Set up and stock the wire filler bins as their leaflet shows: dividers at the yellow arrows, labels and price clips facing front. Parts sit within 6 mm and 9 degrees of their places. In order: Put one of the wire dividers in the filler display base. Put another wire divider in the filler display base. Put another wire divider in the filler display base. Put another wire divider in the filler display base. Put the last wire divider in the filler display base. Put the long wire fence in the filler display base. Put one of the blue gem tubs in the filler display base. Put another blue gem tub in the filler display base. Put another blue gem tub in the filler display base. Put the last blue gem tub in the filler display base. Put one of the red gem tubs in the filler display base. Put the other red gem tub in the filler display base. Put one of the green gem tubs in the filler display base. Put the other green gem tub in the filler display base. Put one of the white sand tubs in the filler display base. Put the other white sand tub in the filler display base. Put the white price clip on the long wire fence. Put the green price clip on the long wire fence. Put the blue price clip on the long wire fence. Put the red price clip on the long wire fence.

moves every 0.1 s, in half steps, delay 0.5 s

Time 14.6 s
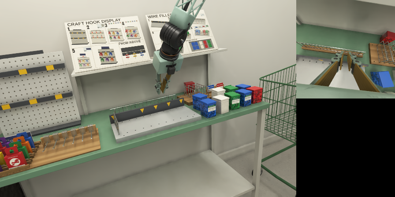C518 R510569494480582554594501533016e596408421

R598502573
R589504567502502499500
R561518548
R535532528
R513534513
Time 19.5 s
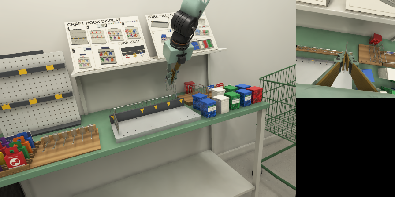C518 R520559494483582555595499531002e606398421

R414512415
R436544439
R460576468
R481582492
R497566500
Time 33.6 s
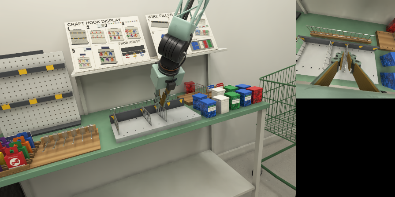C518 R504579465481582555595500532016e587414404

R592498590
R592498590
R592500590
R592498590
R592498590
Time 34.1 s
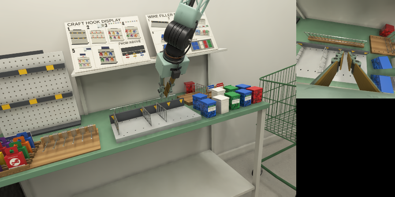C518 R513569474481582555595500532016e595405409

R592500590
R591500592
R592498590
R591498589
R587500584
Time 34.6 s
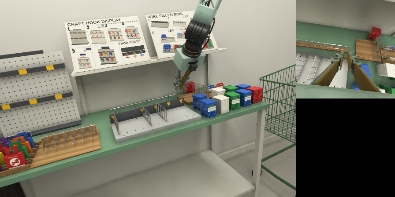C518 R536569498481582554595501532016e608399426

R579504580
R555518556
R529532533
R508532514
R502520506
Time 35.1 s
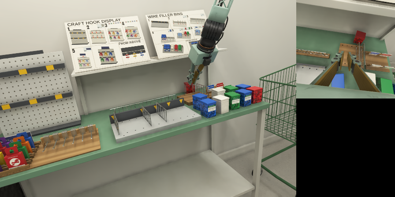C518 R560568521481582554595501532016e621395443

R500508500
hold
hold
hold
R500514503
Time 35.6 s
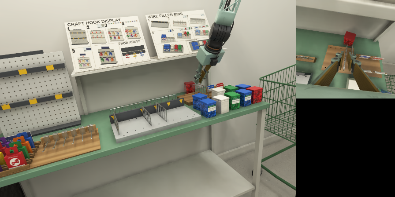C518 R572574534481582554595500532016e627398454

R498528507
R496540508
R497538505
R500528503
R500518503
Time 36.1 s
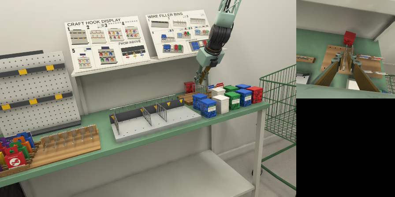C518 R572575534482582555595500532016e626399454

hold
hold
hold
R500500500500500500484
hold
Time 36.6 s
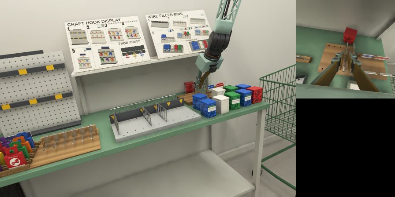C518 R572583536482582555595500532016e622405458

hold
hold
hold
hold
R500488500
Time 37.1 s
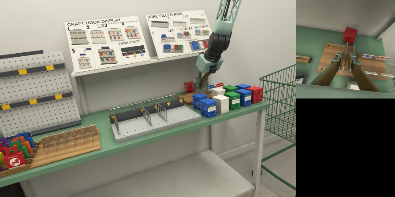C518 R572584536482582555595500532015e621406459

R500476500
R500468497
R500466500
R500452500
R500436500
R495416491
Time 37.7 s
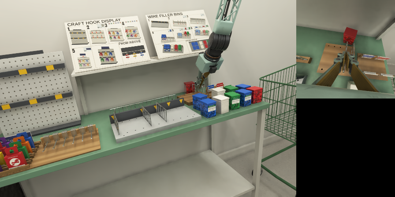C518 R572582536482582555595500532002e622406459

R484410480
R462436449499500498500
R439472420
R425496406
R422500398
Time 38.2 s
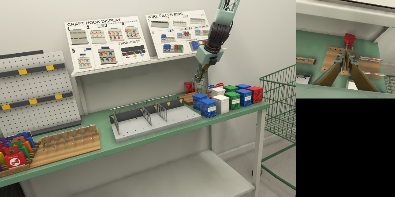C518 R572570535482582555595500532002e627397454

R424500397
R424502397
R425500399
R422502398
R423502400
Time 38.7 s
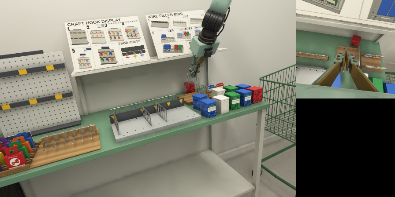C518 R559558518482582555595500531002e627389439

R423502400
R427510402
R432524411
R454554445
R477580477
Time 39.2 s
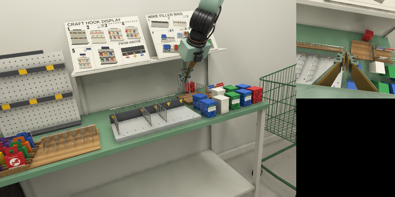C518 R539559492483582555595499531002e614391421

R492580499
R498558501
R503534500
R502524503
R501520502
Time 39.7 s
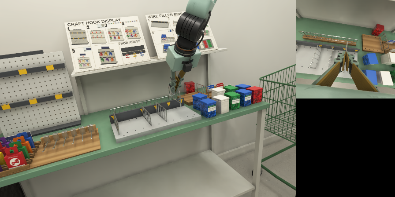C518 R523566471484582555595498531002e602397407

R501518502
R500512500
hold
hold
hold
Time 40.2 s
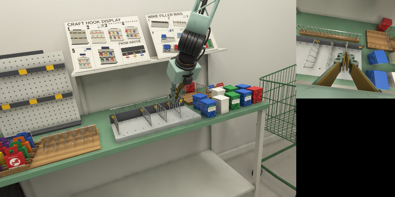C518 R523578472482582555595500532002e594406410

R501506502
R500514500
R500518500
R500514500
R500508500
hold
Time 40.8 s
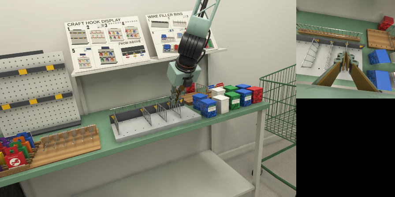C518 R523581472482582554595500532002e593408410

hold
R500502500500500500510
hold
hold
hold
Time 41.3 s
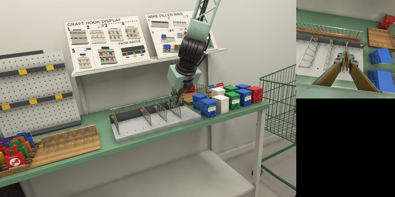C518 R523584472482582555595500532002e591410411

hold
hold
hold
hold
R500484500
R500468500
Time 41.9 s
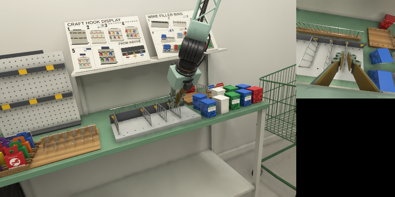C518 R523584472482582555595500532016e591410411

R502460499
R502464503
R510456513
R524446527
R548458554
R572482581
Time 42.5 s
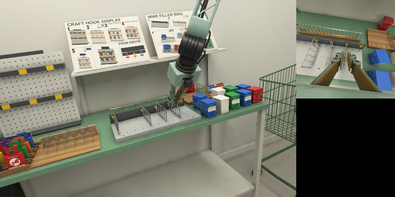C518 R523580472482582555595500532016e593408410

R585498598
R588498598
R587498597
R587498597
R588498598
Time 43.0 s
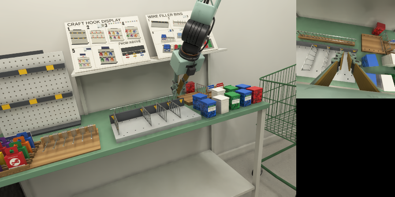C518 R530569479482582555595500532016e601399412

R590500597
R588498598
R586498595
R585498594
R576504586
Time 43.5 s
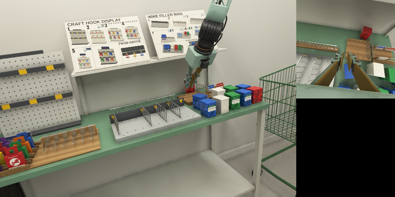C518 R552569505481582554595500532016e614395430

R553518563
R528530539
R510530515
R504522505
R500510500
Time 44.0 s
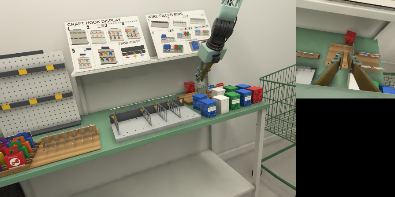C518 R575569529481582554595500532016e628393448

hold
hold
hold
hold
R498514504
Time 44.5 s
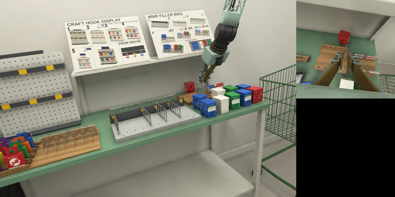C518 R580574537482582554595500532016e631397457

R496528508
R496540508
R499538506
R500528503
R500518503
R500506500
